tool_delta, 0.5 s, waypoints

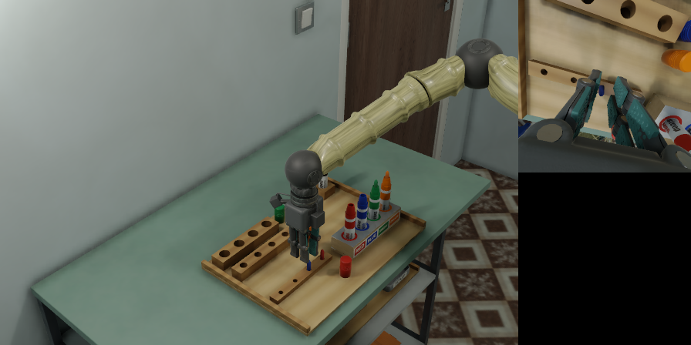R 76 1028 1196, 1 100 0, 67 0 74, 22. Camera 1105, -2 56 83, 100 3 0

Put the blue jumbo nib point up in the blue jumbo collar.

R501500524500500500500
